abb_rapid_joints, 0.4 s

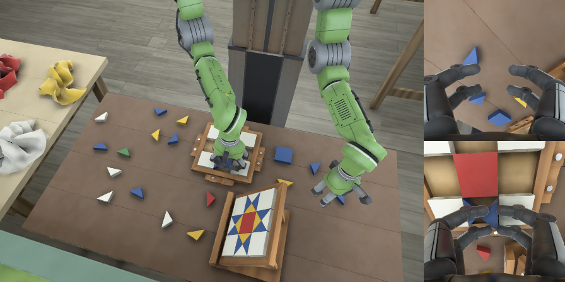R joints -35 -35 54 67 148 103 94, 319 -28 37, 0 0 -100, 1 100 0, 10, tips 19 -15 131, 18 11 131, -18 11 131, -18 -12 131. L joints 21 -32 45 80 143 113 -104, 352 301 63, 0 0 -100, 69 -72 0, 39, tips 18 28 131, 18 -28 131, -18 -28 130, -18 28 131. Torso joints 847. Base. Camera 776 88 914, -51 -19 -84, -29 96 -4
T_ROB_R: MoveAbsJ [-35.3,-35.4,54.0,66.8,147.9,102.9,93.5], vmax, fine, tool0;
T_ROB_R: g_MoveTo 10.5;
T_ROB_R: Set_thumb [18.6,-15.4,130.5];
T_ROB_R: Set_index [18.4,11.0,130.8];
T_ROB_R: Set_middle [-18.4,11.1,131.0];
T_ROB_R: Set_ring [-18.4,-11.5,131.1];
T_ROB_L: MoveAbsJ [20.8,-32.0,44.8,80.1,142.6,113.5,-104.2], vmax, fine, tool0;
T_ROB_L: g_MoveTo 39.3;
T_ROB_L: Set_thumb [18.4,27.5,130.8];
T_ROB_L: Set_index [18.4,-27.8,130.7];
T_ROB_L: Set_middle [-18.4,-27.9,130.4];
T_ROB_L: Set_ring [-18.4,28.1,130.6];
Set_torso [847.5];
Set_base [0.0,0.0,0.0];

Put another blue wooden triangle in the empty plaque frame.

T_ROB_R: MoveAbsJ [-35.7,-34.5,52.5,66.2,148.7,101.1,94.7], vmax, fine, tool0;
T_ROB_R: g_MoveTo 0.0;
T_ROB_R: Set_thumb [18.5,-9.6,127.5];
T_ROB_R: Set_index [18.4,2.0,125.7];
T_ROB_R: Set_middle [-18.4,1.2,125.9];
T_ROB_R: Set_ring [-18.4,-1.5,125.1];
T_ROB_L: g_MoveTo 39.6;
T_ROB_L: Set_thumb [18.4,27.3,130.8];
T_ROB_L: Set_index [18.4,-27.5,130.8];
T_ROB_L: Set_middle [-18.4,-27.4,130.5];
T_ROB_L: Set_ring [-18.4,27.7,130.7];
Set_base [-0.1,0.0,0.0];
